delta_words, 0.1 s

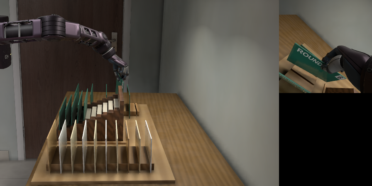R -74 348 1514, 1 100 0, 100 -1 9, 0, tips 12 33 104, 20 44 106, 6 45 105, -8 33 51, -17 33 46. Base. Camera 521, 1 26 96, 100 -4 0

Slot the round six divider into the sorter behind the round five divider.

R left 17 up 52 near 17 cw 1 tipright 2t502513495i498493497m499495498r500500498l500500498 B500500500
